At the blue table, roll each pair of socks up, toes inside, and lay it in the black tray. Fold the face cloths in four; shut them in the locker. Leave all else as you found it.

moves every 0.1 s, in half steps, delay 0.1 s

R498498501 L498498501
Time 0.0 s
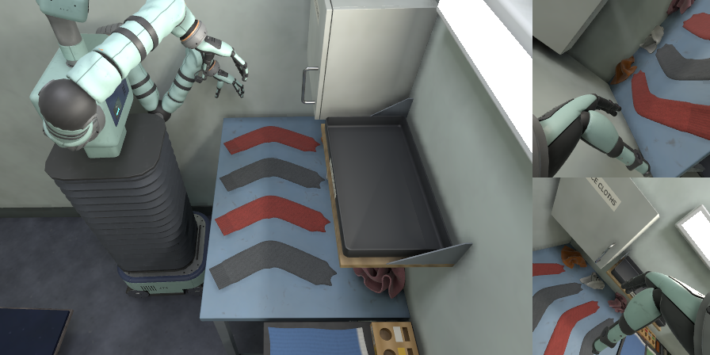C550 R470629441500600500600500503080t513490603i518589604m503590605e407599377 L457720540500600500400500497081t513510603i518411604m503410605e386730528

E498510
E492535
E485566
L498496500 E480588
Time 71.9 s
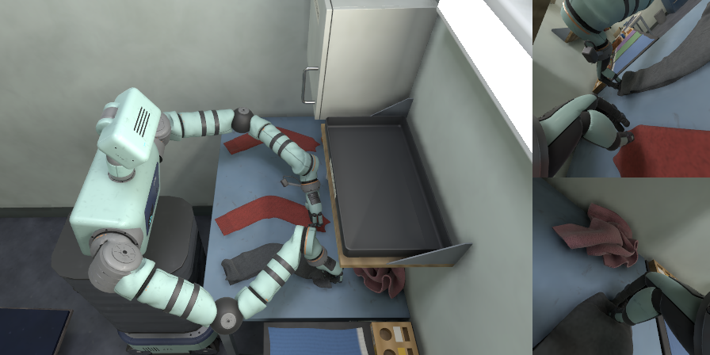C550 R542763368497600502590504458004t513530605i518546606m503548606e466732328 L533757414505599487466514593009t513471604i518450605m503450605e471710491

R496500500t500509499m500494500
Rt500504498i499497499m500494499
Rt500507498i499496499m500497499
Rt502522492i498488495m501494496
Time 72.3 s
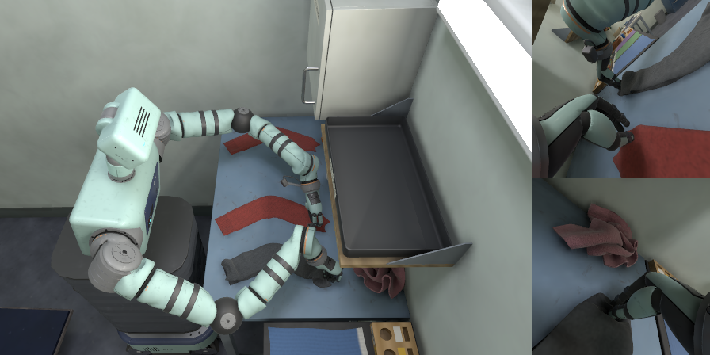C550 R542763368497600502590504457001t513530607i518543606m503544606e466732328 L533757414505599487466514593009t513471604i518450605m503450605e471710491

Rt504536484i497479489m501490494
Rt506544475i496473484m501487492
hold
hold
hold
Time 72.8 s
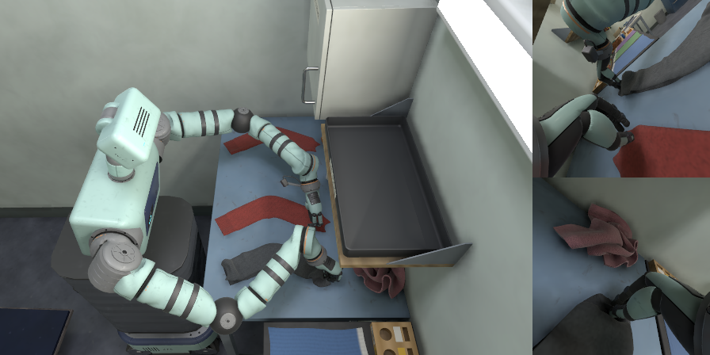C550 R542763368497600502590504458000t513531606i518543606m504543606e466732328 L533757414505599487466514593009t513471604i518450605m503450605e471710491

R500490500498500496500
R500478498496500492500
R500472498496500492500
R498470500496500492500
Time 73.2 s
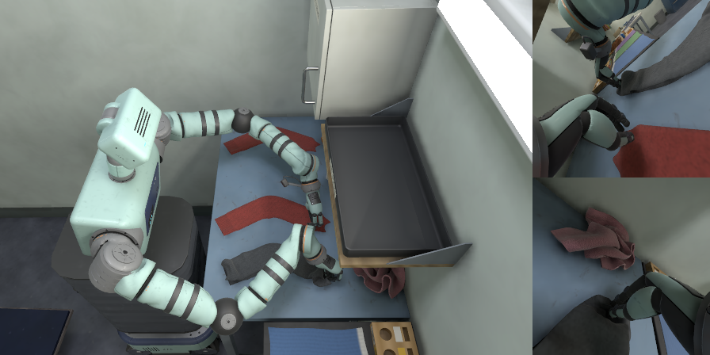C550 R542760368500600500590500457000t513532606i518543606m504543606e466732328 L533758414505599487466514593009t513471604i518450605m503450605e471710491

R494472502494500490500
R492474502494500488500
R492478504494500486500
R492478504494500486500
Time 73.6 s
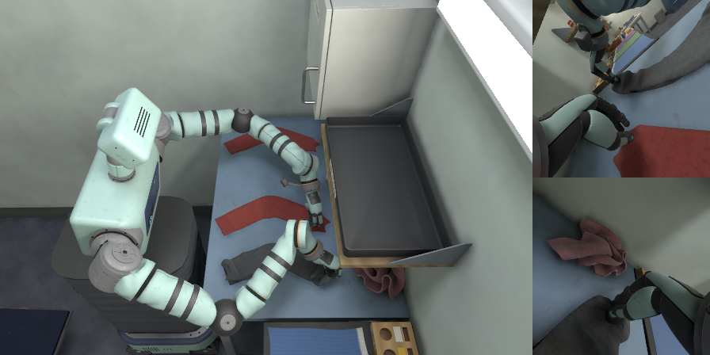C550 R542755368509600496590491458000t513532606i518542606m504543606e466732327 L533757414505599487466514593009t513471604i518450605m503450605e471710491

R490478502494500486500
R490478502494500486500
R492478502494500488500
R492480502494500488500e502494498
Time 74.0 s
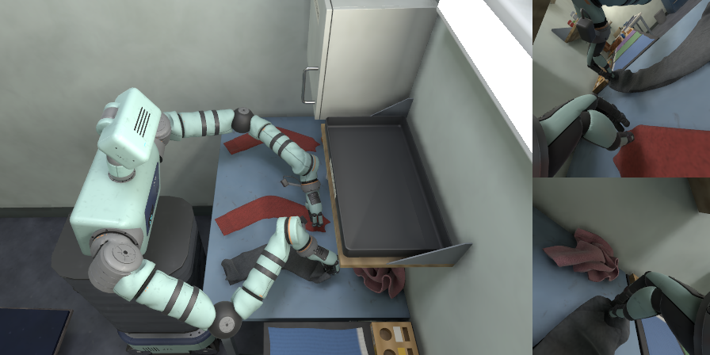C550 R541751368519598492588479458000t513532606i518543606m504544606e465732326 L533757414505599487466514593009t513471604i518450605m503450605e471710491

R494486502e502492498
hold
hold
hold
hold
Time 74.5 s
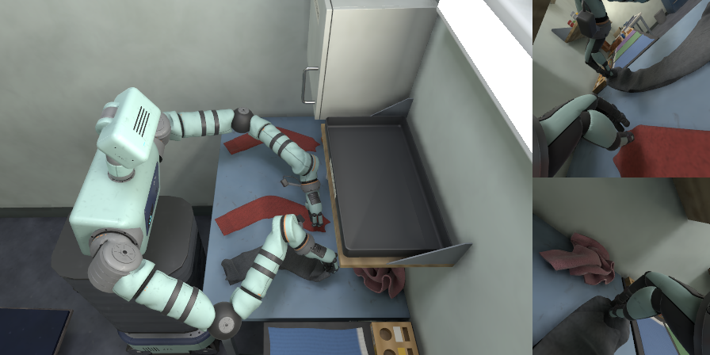C550 R540749369523597490588475459000t513532606i518543606m504544606e465732325 L533757414505599487466514593009t513471604i518450605m503450605e471710491

hold
R486494506496500492500
R476492510492500484500
R474494510492500482500
R474494512492498482500
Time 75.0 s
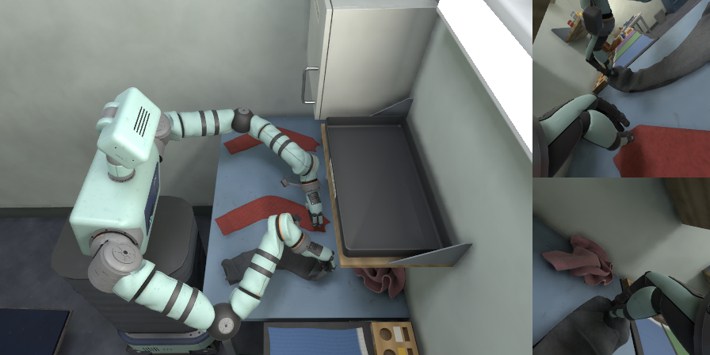C550 R538748370529595487586468460000t513532606i518543606m504544606e464734325 L533757414505599487466514593009t513471604i518450605m503450605e471710491

R472494512490498482500
R474496512492498482500
R476500510494500486500
R478504510494500490500
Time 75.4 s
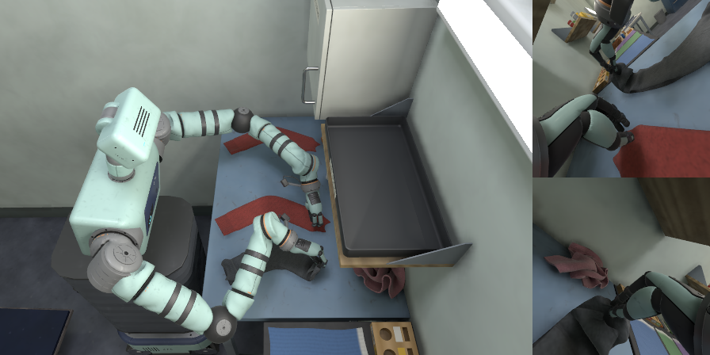C550 R533747372542589482581454463000t513532606i518543606m504544606e462737324 L533757414505599487466514593009t513471604i518450605m503450605e471710491

R480504510494498490500
R480506510496498488500
R480506510496500490500e496504498
R480506510494500490500e498504500
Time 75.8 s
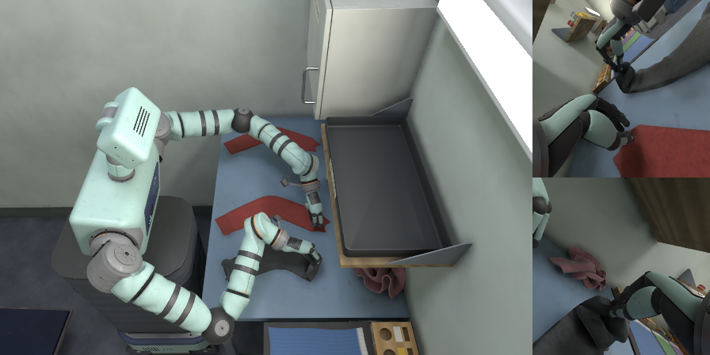C550 R529749374550584479577446466000t513532606i518543606m504544606e459740324 L533757414505599487466514593009t513471604i518450605m503450605e471710491

R480506510494498490500
R480506508496498490500
R480508508498500492500
R482512508
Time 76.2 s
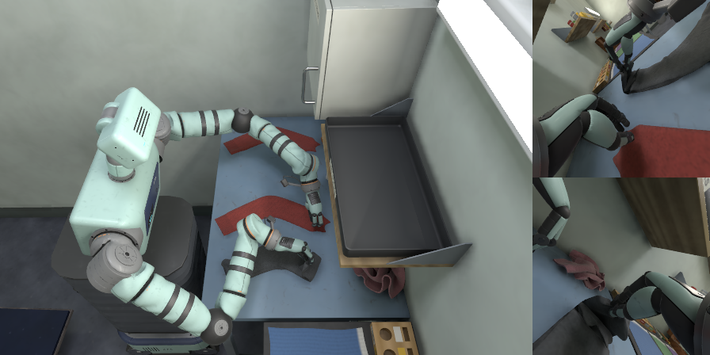C550 R525751376556579476573439469000t513532606i518543606m504544606e458742324 L533757414505599487466514593009t513471604i518450605m503450605e471710491

R484512508498500498500
R484512508498500498500
R482512508498500496500
R482512508
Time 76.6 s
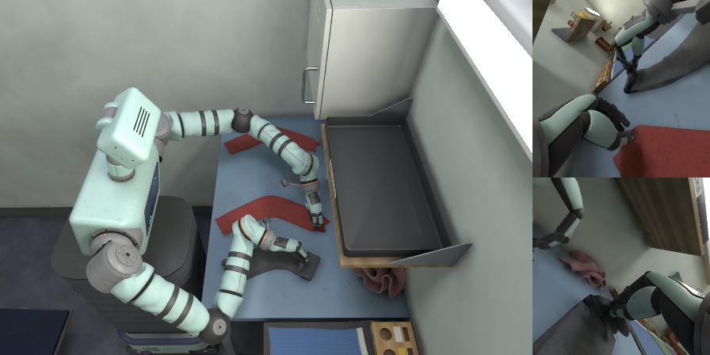C550 R522754378558578475571437469000t512532606i518543606m504544606e456745326 L533757414505599487466514593009t513471604i518450605m503450605e471710491

R486512506
R490514504
R492514504
R492512502
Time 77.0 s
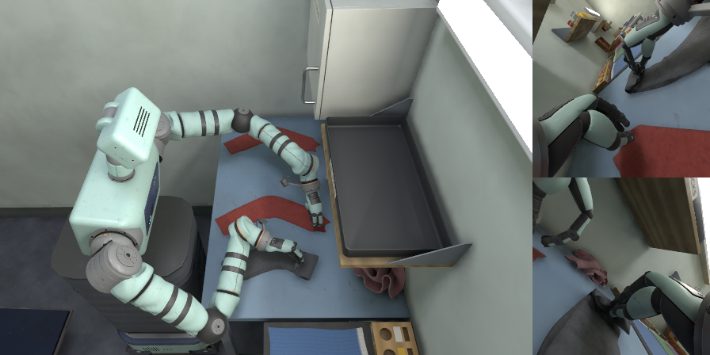C550 R519757379559577475571436470000t512532606i518543606m504544606e454748327 L533757414505599487466514593009t513471604i518450605m503450605e471710491

Re504496500
R496500500
hold
R498496500
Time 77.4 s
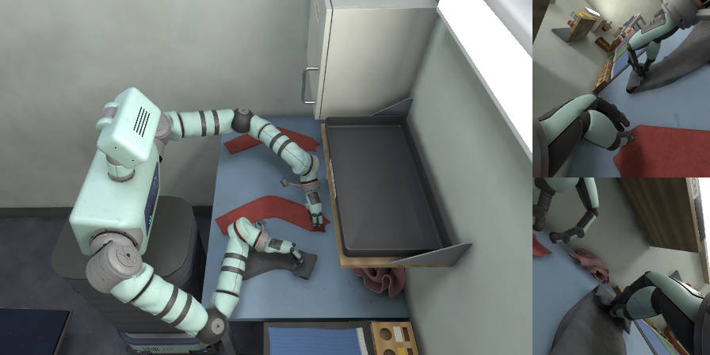C550 R518759380559577475571436470000t512532606i518543606m504544606e454748326 L533757414505599487466514593009t513471604i518450605m503450605e471710491

hold
hold
R498498500502500502500t505537480i497477488m501489493
R498498500504500506500t502516493i499495497m500503498
R496498500504500508500t500488499i500517500m500518500
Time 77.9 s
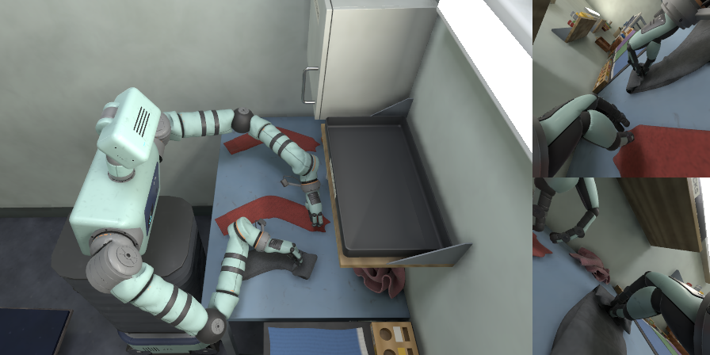C550 R518759380558578476571437469000t512532606i518543606m503544606e454748327 L533757414505599487466514593009t513471604i518450605m503450605e471710491

R496498500502500508500t500478499i500523500m501521500
R498498500504500508500t501474498i499524498m501519499
R498498500504500508500t500483499i499515499m500511499
R496500500504500508500i500506499
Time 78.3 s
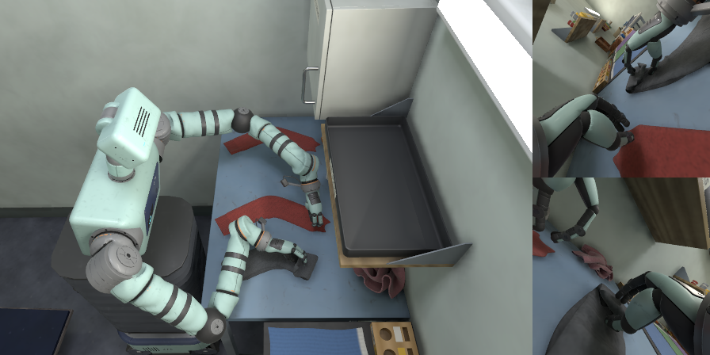C550 R518760380553582478575443467036t513516604i518565605m504565605e453749327 L533757414505599487466514593009t513471604i518450605m503450605e471710491

R496500500504500508500t500492500i500501500m500501500
R496500500504500510500
R496502500504500510500t500492500
R494500502504500512500t499492501
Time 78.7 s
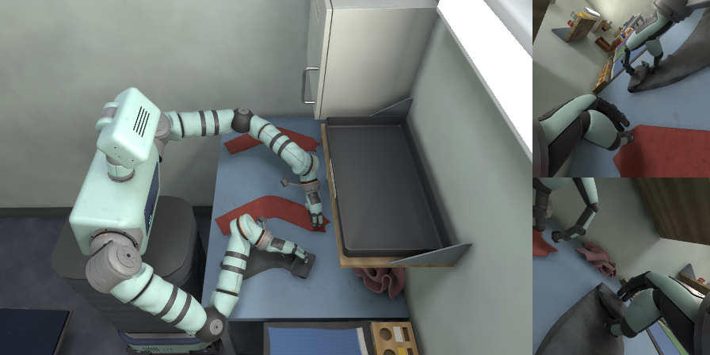C550 R517760380547586480579449466042t513513603i518568605m504568605e453749328 L533757414505599487466514593009t513471604i518450605m503450605e471710491

R494498502506500516500t499491501e502500506
R494498502508500518500
R492498502508500518500
R492498502508500518500
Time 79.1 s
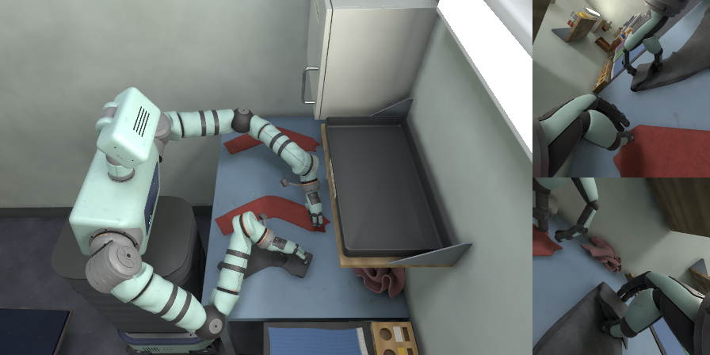C550 R516760381536592485585461463045t512509604i518568605m504568605e453750329 L533757414505599487466514593009t513471604i518450605m503450605e471710491

R492498502508500518500
R492496502508500518500t501504500i500497500m500499500
R500498500498500500500t501514499i500492500m500496500
Rt502522497i500488499m500494499
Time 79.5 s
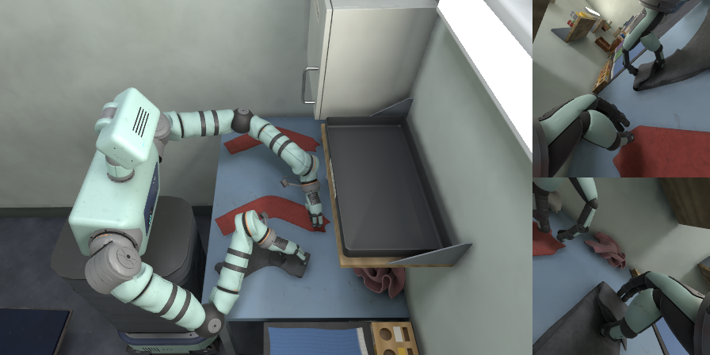C550 R515760381529595488587468462046t512508604i518567605m504567605e452751331 L533758414505599487466514593009t513471604i518450605m503450605e471710491

Rt501520497i500489499m500493499
Rt501516497i500490498m500492499
Rt500511498i500492498m500493499
Rt500505499i500494499m500494499
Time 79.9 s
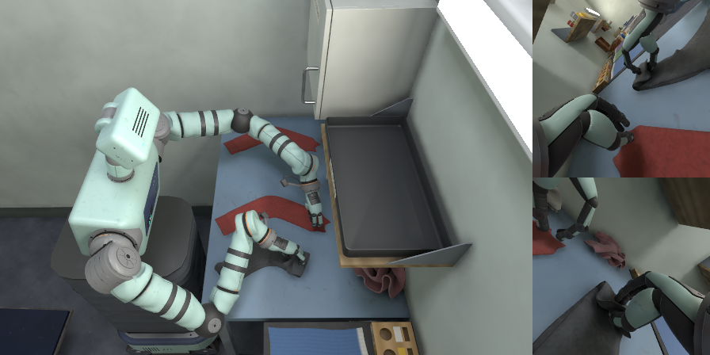C550 R516760380529595487587468462013t514530602i518554603m504559604e452751331 L533757414505599487466514593009t513471604i518450605m503450605e471710491

R498498500t500501500m500496500
Rt500498501i500499501
Rt499497502i500501501m500498501
Rt499497502
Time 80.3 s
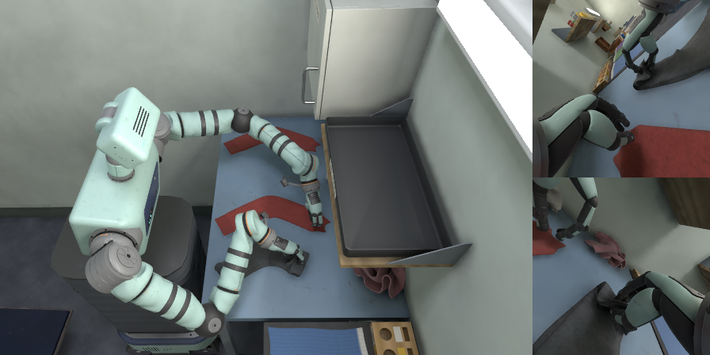C550 R516760381529595487587468462007t514532602i518550603m504554604e452751331 L533757414505599487466514593009t513471604i518450605m503450605e471710491

hold
Rt500497501i500500501
Ri500501501e520474482
R498496502t500497501e544442464
